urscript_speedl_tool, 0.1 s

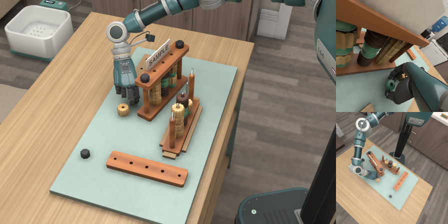R -123 1029 1062, 0 100 0, 23 0 -97, 27, tips 15 25 125, 24 67 126, 6 67 125, -9 40 63, -21 39 56. Base. Camera 1064, 0 72 69, 100 0 0

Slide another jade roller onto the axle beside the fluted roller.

speedl(in_tool([0.004, 0.002, -0.122, 0.00, 0.01, 0.35]), a=5)
rq_move(223)
set_thumb([0.000, 0.000, 0.000])
set_index([0.000, 0.000, 0.000])
set_middle([0.000, -0.011, -0.011])
set_ring([0.000, 0.000, 0.000])
set_little([0.001, -0.005, -0.010])
set_base([0.000, 0.000, 0.00])
